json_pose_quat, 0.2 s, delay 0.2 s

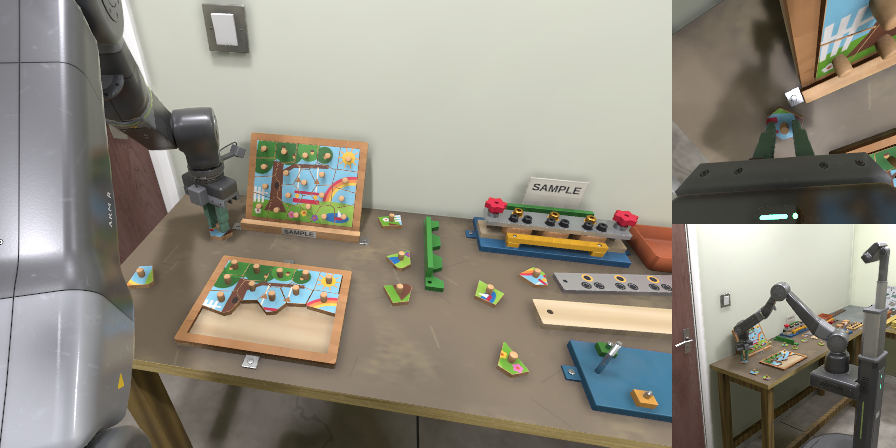R 646 171 827, 1 0 -100, -34 -94 0, 23. Base. Camera 27 -186 1331, 79 12 -60, 16 -99 2
{"arm": {"position": [0.646, 0.171, 0.827], "rotation": [0.000, 0.985, -0.174, 0.003], "gripper": 0.023}, "base": [0.000, 0.000, 0.000]}

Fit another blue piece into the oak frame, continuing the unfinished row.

{"arm": {"gripper": 0.000}}
